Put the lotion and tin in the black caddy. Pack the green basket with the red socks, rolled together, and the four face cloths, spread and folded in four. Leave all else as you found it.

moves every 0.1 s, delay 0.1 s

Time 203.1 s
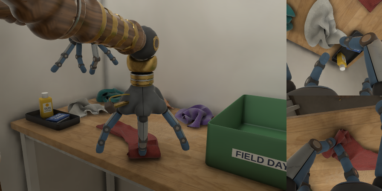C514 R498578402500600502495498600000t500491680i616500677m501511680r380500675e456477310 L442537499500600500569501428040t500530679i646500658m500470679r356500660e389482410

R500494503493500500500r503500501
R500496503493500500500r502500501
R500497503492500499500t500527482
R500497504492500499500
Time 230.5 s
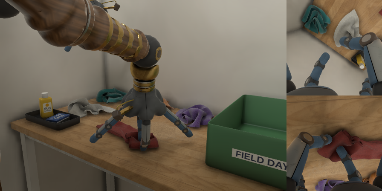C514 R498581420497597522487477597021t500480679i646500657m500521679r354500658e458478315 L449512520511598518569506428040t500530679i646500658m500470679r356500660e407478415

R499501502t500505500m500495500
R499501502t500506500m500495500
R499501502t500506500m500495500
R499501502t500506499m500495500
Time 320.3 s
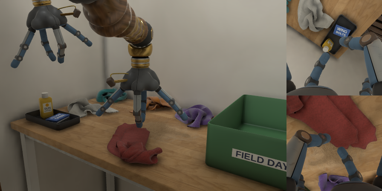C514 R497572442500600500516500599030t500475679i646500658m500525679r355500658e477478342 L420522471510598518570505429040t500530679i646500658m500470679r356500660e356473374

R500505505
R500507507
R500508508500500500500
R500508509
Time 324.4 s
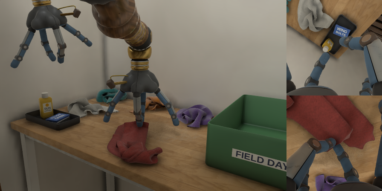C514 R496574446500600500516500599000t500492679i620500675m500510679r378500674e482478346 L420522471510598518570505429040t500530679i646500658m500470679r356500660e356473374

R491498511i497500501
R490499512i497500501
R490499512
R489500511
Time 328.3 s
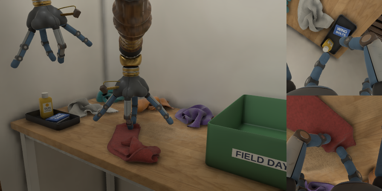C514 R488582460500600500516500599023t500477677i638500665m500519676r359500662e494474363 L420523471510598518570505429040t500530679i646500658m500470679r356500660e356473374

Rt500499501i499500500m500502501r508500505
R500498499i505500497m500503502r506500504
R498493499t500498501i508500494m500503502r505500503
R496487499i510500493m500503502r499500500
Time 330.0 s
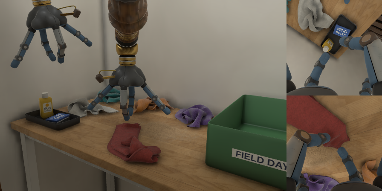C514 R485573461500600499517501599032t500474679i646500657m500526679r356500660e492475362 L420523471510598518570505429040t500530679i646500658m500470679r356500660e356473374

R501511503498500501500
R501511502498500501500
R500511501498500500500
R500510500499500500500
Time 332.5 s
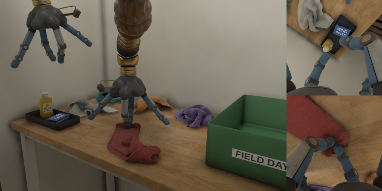C514 R485582460499600495516505599002t500489679i644500660m499511679r360500663e495473367 L420523471510598518570505429040t500530679i646500658m500470679r356500660e356473374

R500502497i492500506r507500505
Ri492500506r507500505
Ri492500505r506500504
Ri492500505r506500504
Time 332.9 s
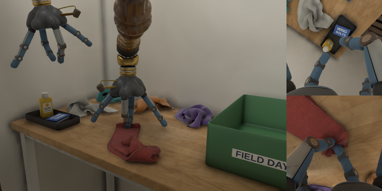C514 R485582460499600495516505599002t500489679i635500666m499511679r367500668e495473367 L420523471510598518570505429040t500530679i646500658m500470679r356500660e356473374

R500501497i492500505r506500504
R500498497i492500505r505500503
R500494496i491500505
R499488496501500500500i494500503r502500501
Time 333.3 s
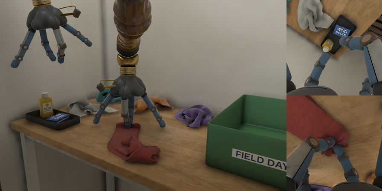C514 R485582460499600495516505599002t500489679i625500673m499511679r374500672e494474367 L420523471510598518570505429040t500530679i646500658m500470679r356500660e356473374

R499483496502500500500i496500502r502500501
R500479496i497500501r503500501
R500478496502500499500i497500501
R500478495i497500501r503500501
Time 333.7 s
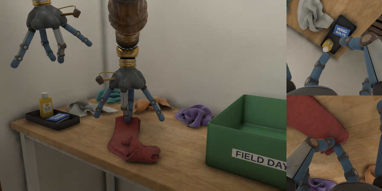C514 R485574458499600497516503599002t500490679i617500676m499511679r378500674e492475361 L420522471510598518570505429040t500530679i646500658m500470679r356500660e356473373

R500478495501500499500r504500502
R500478495501500499500r505500502
R501478494502500499500
R501478492r503500501
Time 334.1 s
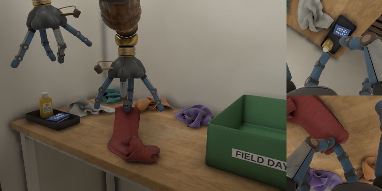C514 R485564456500600500516500599002t500490679i616500677m499511679r383500676e488477355 L420523471510598518570505429040t500530679i646500658m500470679r356500660e356473374

R502479492501500499500
R503479492501500499500
R503480491501500499500
R503480491502500498500
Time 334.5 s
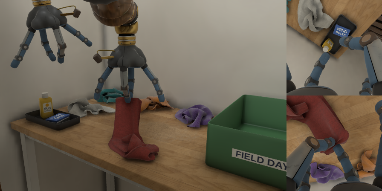C514 R486554453501600502516498599002t500490679i616500677m499511679r384500677e483478348 L420523471510598518570505429040t500530679i646500658m500470679r356500660e356473374

R503480490
R503479490501500499500
R503479490502500499500
R502481492
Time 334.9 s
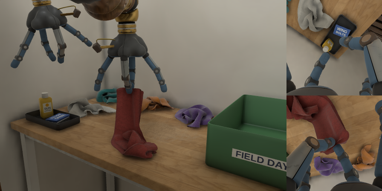C514 R488545450503600505516494599002t500490679i616500677m499511679r384500677e478478343 L420523471510598518570505429040t500530679i646500658m500470679r356500660e356473374

R502484493501500498500e490499495
R502488494
R502491495
R500495497
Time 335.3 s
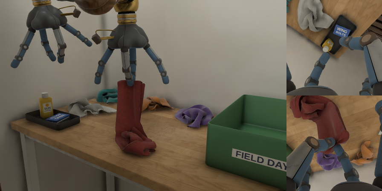C514 R489539447505600507516492598002t500490679i616500677m499511679r384500677e473478339 L420523471510598518570505429040t500530679i646500658m500470679r356500660e356472374

R500498498
hold
hold
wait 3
R500496501501500500500
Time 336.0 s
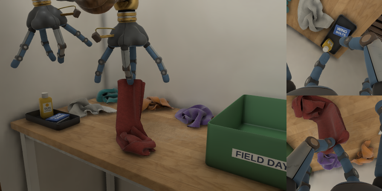C514 R489538447505600507516493598002t500490679i616500677m499511679r384500677e473478339 L420523471510598518570505429040t500530679i646500658m500470679r356500660e356472374

R500491503502499500500
R500486504502498500500
R501483505502497500500
R501480507503497500500
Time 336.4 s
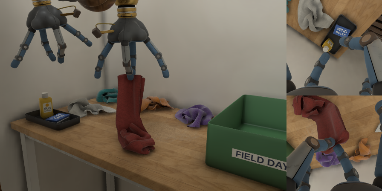C514 R489533449505599509514490599002t500490679i616500677m499511679r384500677e473478339 L420523471510598518570505429040t500530679i646500658m500470679r356500660e356472374

R501477507503497500500
R500477507503496500500
R500477508503496500500
R501477508503497500500
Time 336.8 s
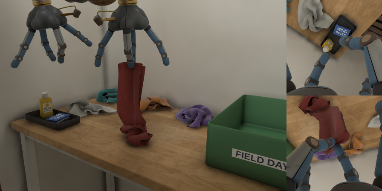C514 R489524452504599514508486599002t500490679i616500677m499511679r384500677e475478341 L420523471510598518570505429040t500530679i646500658m500470679r356500660e356472374

R502478508503497500500
R501479506503497501500
R500481505503497501500
R501485505502498500500
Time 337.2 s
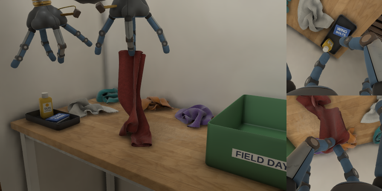C514 R490514456503598519504481598002t500490679i616500677m499511679r384500677e479478344 L420523471510598518570505429040t500530679i646500658m500470679r356500660e356472374

R500490503501499500500
R500495501
hold
hold
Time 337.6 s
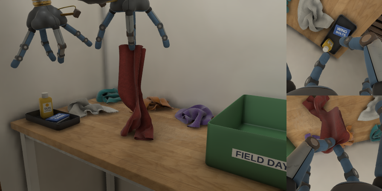C514 R490510458502598520502480598002t500490679i616500677m499511679r384500677e481478346 L420523471510598518570505429040t500530679i646500658m500470679r356500660e356472374

hold
hold
R500496498 L500496499
R500490498e500491500 L500490499e500492500
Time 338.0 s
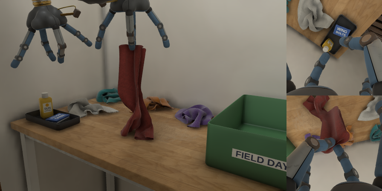C514 R490510458502598520502480598002t500490679i616500677m499511679r384500677e481478346 L420522471510598518570505429040t500530679i646500658m500470679r356500660e356472374

R500483499e500482500 L500483499e500482500
R500478499e501478501 L500478498e500478500
R500474499e503479502 L500474498e501480501
R500474499e503480502 L500474499e501480501
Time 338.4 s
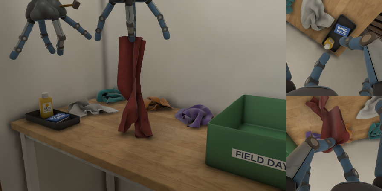C514 R490502458502598520502480598002t500490679i616500677m499511679r384500677e481471346 L420514471510598518570505429040t500530679i646500658m500470679r356500660e356466374

R500478499e501480501 L500478499e501480501
R500479498e501480501 L500479499e501480501
R500480498e501480500 L500480499e501480500
R499480499e500480500 L500480499e500480500
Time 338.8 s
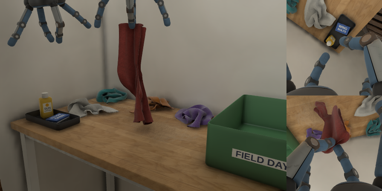C514 R490492458502598520502480598002t500490679i616500677m499511679r384500677e481462347 L420504471510598518570505429040t500530679i646500658m500470679r356500660e356457374

R500479498e500480501 L500479498e500480501
R501480498e501480500 L500480498e500480500
R500482499e500480500 L500482499e500480500
R499486499e499480498 L500486499e500480500
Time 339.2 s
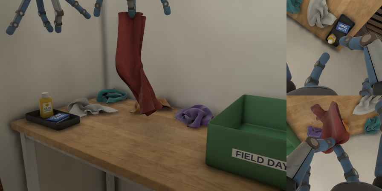C514 R490484458502598520503480598002t500490679i616500677m499511679r384500677e481453347 L420496471510598518570505429040t500530679i646500658m500470679r356500660e356448374

R501492498e499488499 L500492499e500488500
hold
hold
hold
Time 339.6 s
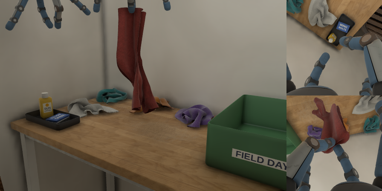C514 R490481458502598520503480598002t500490679i616500677m499511679r384500677e481448346 L420493471510598518570505429040t500530679i646500658m500470679r356500660e356442374

R500499499
R500499499
hold
hold
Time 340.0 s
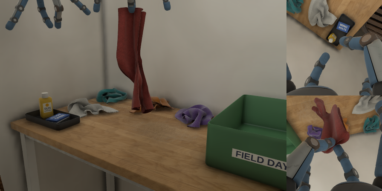C514 R490481458502598520502480598002t500490679i616500677m499511679r384500677e481448346 L420493471510598518570505429040t500530679i646500658m500470679r356500660e356443374

hold
hold
hold
hold
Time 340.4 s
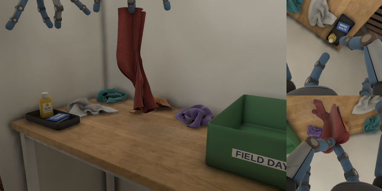C514 R490480458502598520502480598002t500490679i616500677m499511679r384500677e481448346 L420493471510598518570505429040t500530679i646500658m500470679r356500660e356443374

hold
hold
hold
hold
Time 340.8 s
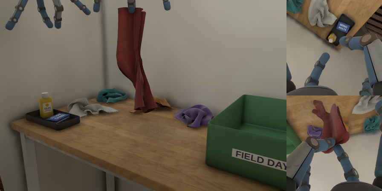C514 R490480458502598520502480598002t500490679i616500677m499511679r384500677e481448346 L420493471510598518570505429040t500530679i646500658m500470679r356500660e356443374

hold
hold
hold
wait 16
R499499501500498501500
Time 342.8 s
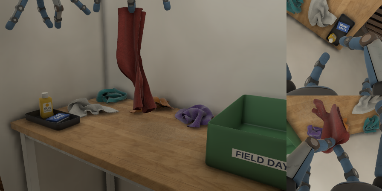C514 R490480458502598520502480598002t500490679i616500677m499511679r384500677e481448346 L420492471510598518570505429040t500530679i646500658m500470679r356500660e356443374

R498500503
R497500506500497502500
R496500508500496503500
R495500509500495504500
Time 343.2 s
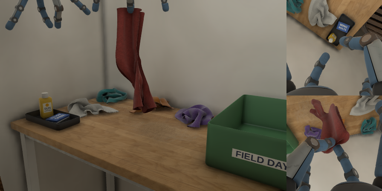C514 R489481461499598520499480598001t500490679i616500677m498511679r384500677e483448348 L420492471510598518570505429040t500530679i646500658m500470679r356500660e356443374

R495500510500494505500
R495500511500494505500
R495500511500495504500
R494500511500495504500
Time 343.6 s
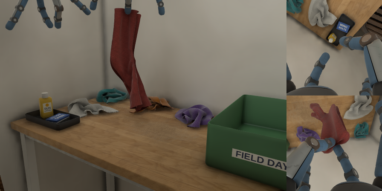C514 R486481466491598519492480598001t500490679i616500677m498511679r384500677e489447353 L420492471510598518570505429040t500530679i646500658m500470679r356500660e356443374

R494500511501495505500
R495500511501494505500
R495500510500494505500
R495499511500495504500
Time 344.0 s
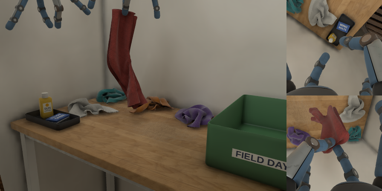C514 R483482471483597518485480597001t500490679i615500677m498511679r384500677e494445359 L420492471510598518570505429040t500530679i646500658m500470679r356500660e356443373

R494500511500495504500
R495500511500494505500
R495500511500494505500
R495500511500495504500
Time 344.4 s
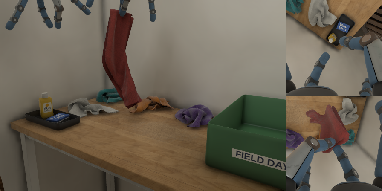C514 R480482477475596515478479595001t500490679i615500677m497511679r384500677e499443365 L420492471510598518570505429040t500530679i646500658m500470679r356500660e356443373

R495500511501495504500
R494500511501495505500
R494500511500495505500
R495500510500495504500
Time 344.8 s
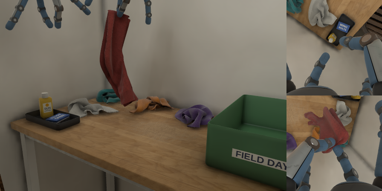C514 R477482483468594513472478593001t500490679i615500677m497511679r384500677e504441371 L420492471510598518570505429040t500530679i646500658m500470679r356500660e356442373

R496499509500495503500
R497499506500497503500
R498500503501498502500
R499500501501499501500
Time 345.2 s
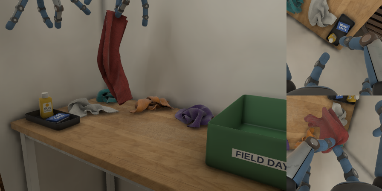C514 R475483487463592510467477592001t500490679i615500677m497511679r384500677e507438377 L420493472510598518570505429040t500530679i646500658m500470679r356500660e356442373

hold
hold
hold
hold
